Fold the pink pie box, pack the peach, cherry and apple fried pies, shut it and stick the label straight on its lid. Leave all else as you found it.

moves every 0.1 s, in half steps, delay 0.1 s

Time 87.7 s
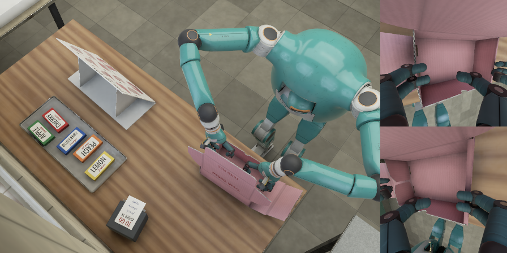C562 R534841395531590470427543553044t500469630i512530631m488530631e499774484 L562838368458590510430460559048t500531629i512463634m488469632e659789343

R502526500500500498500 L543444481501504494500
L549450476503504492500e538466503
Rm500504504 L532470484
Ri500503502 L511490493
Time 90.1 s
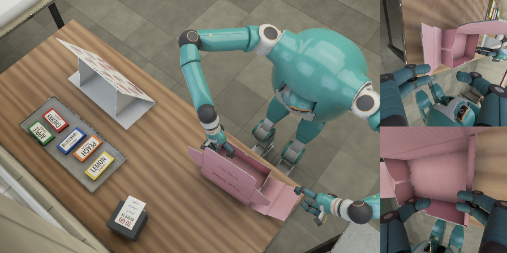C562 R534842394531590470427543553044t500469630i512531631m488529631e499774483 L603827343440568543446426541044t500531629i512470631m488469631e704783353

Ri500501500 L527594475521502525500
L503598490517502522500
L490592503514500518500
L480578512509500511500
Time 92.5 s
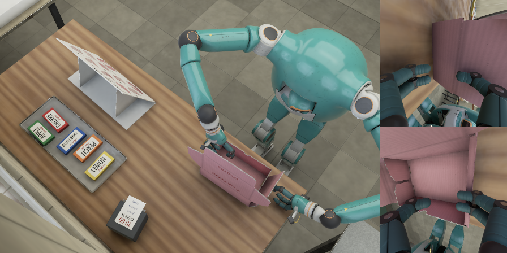C562 R534842394531590470427543553044t500469630i512530631m488529631e499774483 L582849357427543553465410525044t500531629i512470631m488469631e693804348

L454478533493500489500
L456486531486500484500
L465498524473498476500
Rm500512505 L473508521460498469500
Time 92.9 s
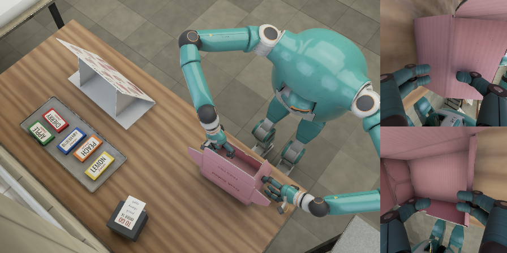C562 R534842394531590470427542553045t500469630i512530631m488530631e499774483 L573845364431552550458415531042t500529628i512470631m488469631e685799345

L482520516450496464500
L489528511446494465500t500503503
L493530507444492467500e423438502
L494530503443488469500e410452507
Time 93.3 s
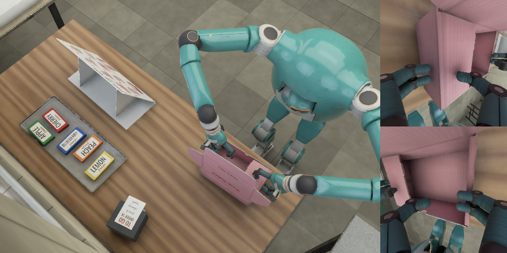C562 R535842394531590470427543553044t500469630i512530631m488530631e499774483 L569849367446580526439442554045t500531629i512470631m488469631e672784343

L492532499441486470500
Rm500512506 L494532497445484475500
L495520495464488485500t500499500
hold
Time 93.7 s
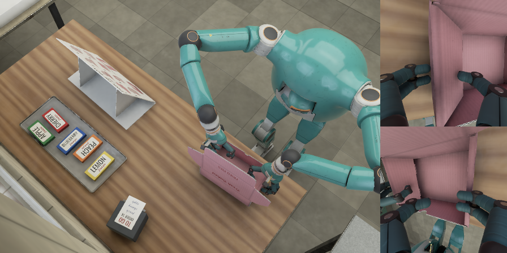C562 R535842394531590470427543553044t500469630i512530631m488530631e499774483 L569855367464592485425481563046t500533631i512470631m488469631e653777345

L500504496t500498499
L500504498500500500500
Lt500497499
Rm500513505 L500502498t500497499
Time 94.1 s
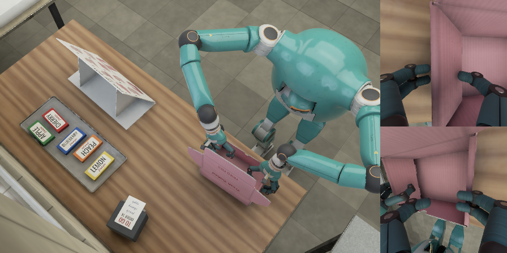C562 R534842394531590470427543553044t500469630i512530631m488529631e499774483 L568856367467592478423487562046t500533630i512470631m488469631e649777346

Lt500499500i500505500m500505500
L500504496496500498500t500501500
L501504494494498497500i500506499m500505499
L501504494492496497500i500506499m500505499
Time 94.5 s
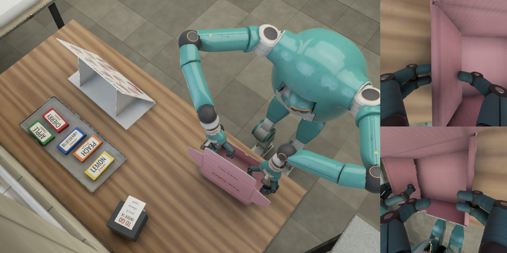C562 R535842394531590470427543553044t500469630i512530631m488530631e499774483 L569856366467592477423488562044t500533630i512473631m488473631e649777346

L501506494492496497500i500500499m500505500
L499506494492498497500t500499500i500499500m500505500
L499504494492498497500m500505500
L499504494492496497500t500493499i500505499m500503499
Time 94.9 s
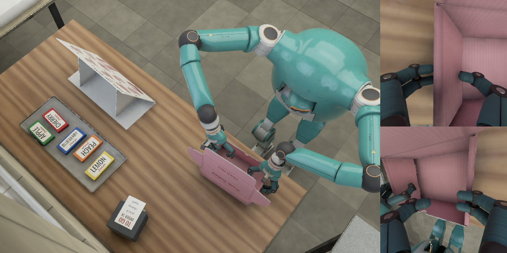C562 R535842394531590470427543553044t500469630i512530631m488530631e499774483 L569857365469591472421493561041t500535630i512475630m488478631e647777346

L501506494492496497500t500487496i500510497m500506497
L501506494492496497500t500482494i500513495m500509495
Rm500513504 L501506494492498499500t500486495
L500504496492498501500t500488495i500511496m500512496
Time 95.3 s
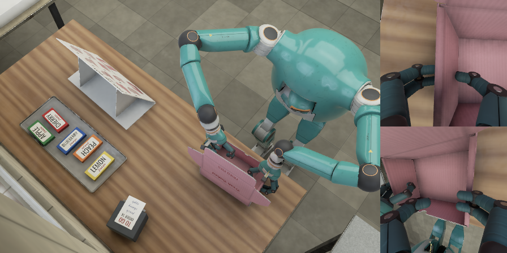C562 R535842394531590470427543553044t500469630i512530631m488530631e499774483 L570857364472590466419498559027t500526628i512482629m488482629e644777347

L500502498492498501500t500493498i500509498m500510498
L502504496492498501500t500492497i500510497m500510497
L502506496492498501500i500510496e492496503
L503508494492498501500t500488495i500513494m500513495
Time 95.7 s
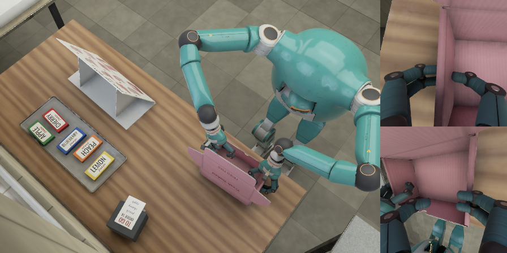C562 R535842394531590470427543553044t500469630i512530631m488530631e499774483 L570857364471587460419500558020t500522627i512485629m488485629e643777347

L503508494492498501500t500487496
L503510494494498499500
L503512494494498499500
L503516492
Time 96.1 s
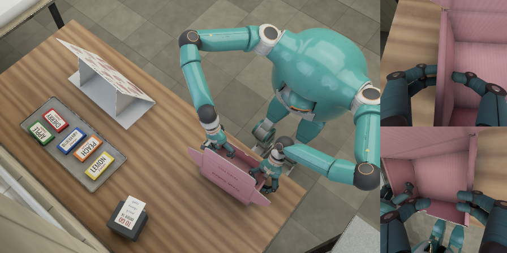C562 R535842394531590470427543553044t500469630i512530631m488530631e499774483 L571857363470584456418501557018t500522627i512486630m488487629e642777348

L503518492
L503520492
L503522490
Rm500512505 L503524490
L503526490
hold
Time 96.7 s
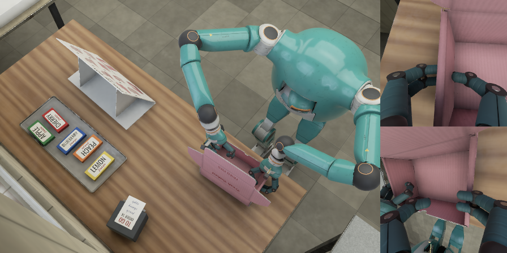C562 R535842394531590470427543553044t500469630i512530631m488530631e499774483 L571857363469583454418501557019t500522627i512486630m488487629e642777348

L505526491
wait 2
R500526502 L503522490
L503518490
L503514490
L503510492
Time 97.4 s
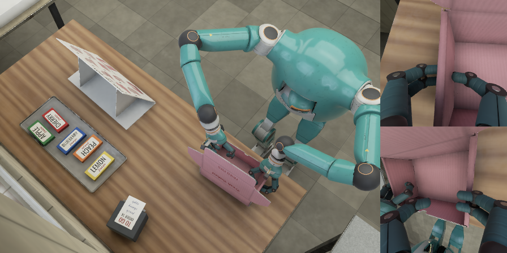C562 R535842394531590470427543553044t500469630i512530631m488529631e499774483 L571857363469584454418501557018t500522627i512487630m488487629e642778348

L503506492
L501502492t500486494i500511494m500511495
Rm500513505
hold
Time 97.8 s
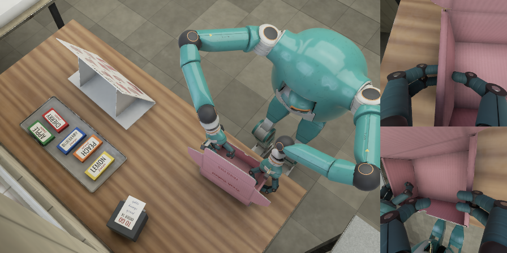C562 R535842394531590470427543553044t500469630i512530631m488529631e499774483 L571857363470584455418502557018t500523628i512487630m488488630e642777348

hold
hold
hold
L501504492502500502500
L501502494507500507500
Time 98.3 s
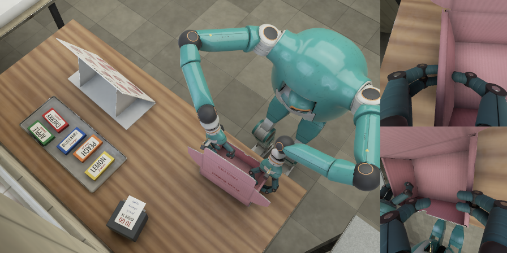C562 R535842394531590470427543553044t500469630i512530631m488529631e499774483 L571857363470584454418502557018t500523628i512487630m488488630e642777348

L501502494509498511500
L501502494509498511500
L500500496509498511500t500484492i500511495m500513494
Rm500514505 L499500496509500511500
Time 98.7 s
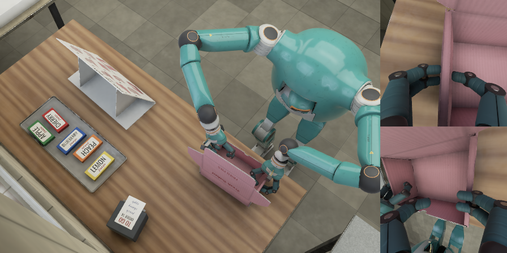C562 R535842394531590470427543553044t500469630i512530631m488529631e499774483 L571857363464584459418493557015t500521628i512489629m488489629e647778346

L498500498505500509500
hold
hold
hold
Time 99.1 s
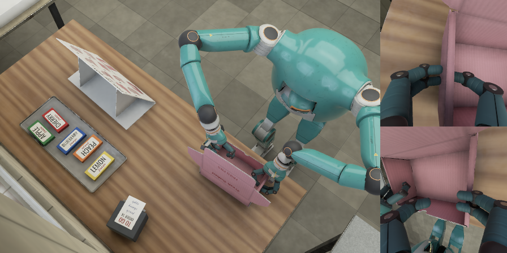C562 R535842394531590470427543553044t500469630i512530631m488530631e499774483 L571857363459583462419486557011t500519628i512491630m488489629e651779345

hold
L496500498505500505500
L498500498509500509500
L498500498508500513500
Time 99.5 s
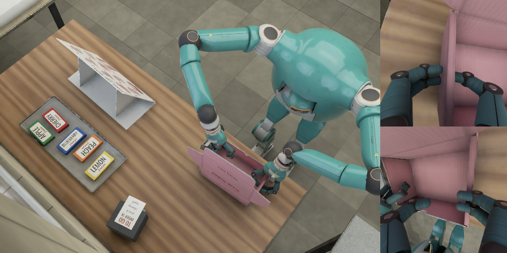C562 R535842394531590470427543553044t500469630i512530631m488530631e499774483 L571857362458583464419484556011t500518628i512491630m488489629e652779345

L498500498508500513500e527502495
hold
Rm500513505
Lt500488492i500506497
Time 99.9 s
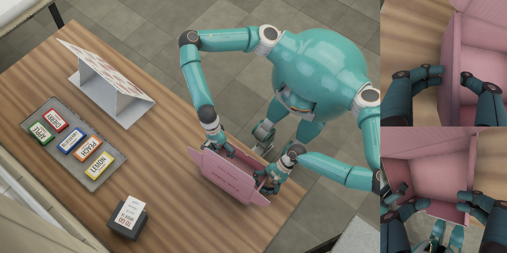C562 R535842394531590470427542553045t500469630i512530631m488530631e499774483 L571857362453582467420477556007t500516628i512493629m488490629e656780344

Lt500487492i500508497m500514495
L498500502
hold
hold
hold
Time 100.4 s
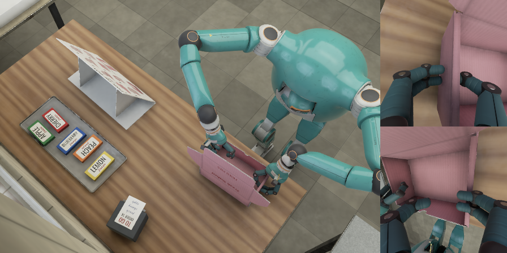C562 R535842394531590470427543553045t500469630i512530631m488530631e499774483 L572856362453582467420477556006t500516629i512494630m488491630e657780344

L496502501495500493500t500488492i500506497m500512495
L494504501490500485500t500490493i500505498m500510496
L494504501486500482500i500504498m500509496
L494506501486498480500t500492494
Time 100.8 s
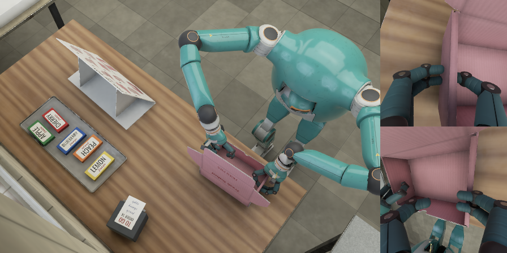C562 R535842394531590470427543553045t500469630i512530631m488530631e499774483 L572857362459583463419486557006t500515628i512493630m488491630e653779345

L494508501486500482500t500493495
Rm500512505 L496510500488500484500t500494496i500504498
L496512500493500489500m500507497
L496516500497500494500t500495497i500504499
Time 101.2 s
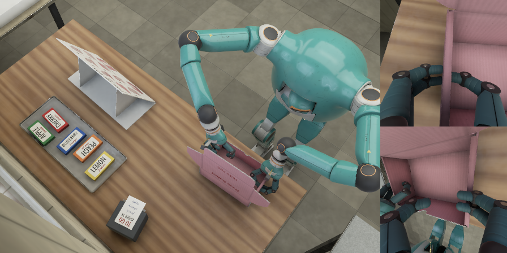C562 R535842394531590470427543553044t500469630i512530631m488530631e499774483 L571857362469584454418501557005t500514627i512492630m488492630e644778347

L496520500499500496500
L498524500
L498526500t500496499
L498526500
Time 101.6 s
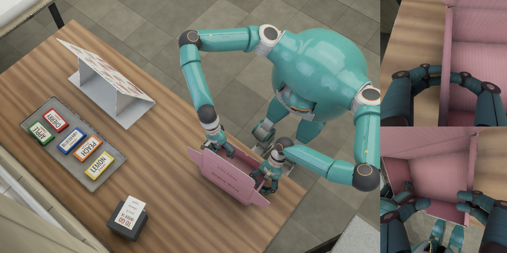C562 R535842394531590470427543553044t500469630i512530631m488530631e499774483 L571859362471583453418503557005t500514626i512492631m488492630e641778348

hold
hold
hold
L498502502t500498500i500503499m500504499
L498492502t500500499i500501500m500501500e500486502
